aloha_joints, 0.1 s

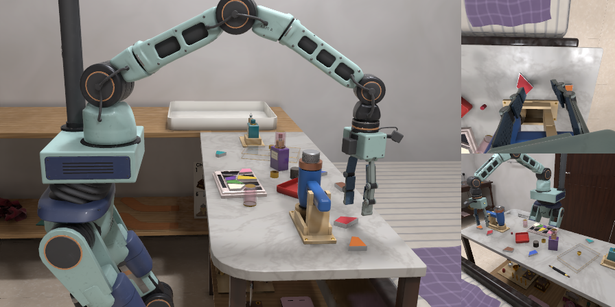R joints 12 56 2 67 -2 57 -26, 644 -128 79, -1 -1 -100, 28 -96 1, 65. Torso joints 378. Base. Camera 224 -1266 537, 8 96 -28, 100 -8 2
[0.216, 0.981, 0.027, 1.175, -0.038, 0.992, -0.461, 0.47, 0.378, 0.000, 0.000, 0.000]

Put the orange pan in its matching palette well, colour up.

[0.261, 1.016, -0.034, 1.157, 0.017, 0.971, -0.295, 0.47, 0.378, 0.000, 0.000, 0.000]
